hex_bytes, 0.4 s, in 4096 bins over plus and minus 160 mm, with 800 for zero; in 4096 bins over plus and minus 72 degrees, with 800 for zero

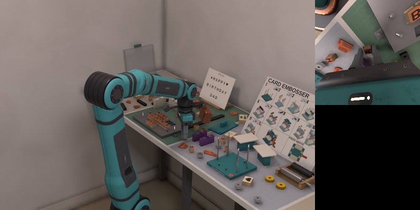R 129 1080 2046, 0 100 0, -20 0 98, 27. Camera 1904, 0 41 91, 100 0 0

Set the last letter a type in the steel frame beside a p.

8058097FF800800800FFE
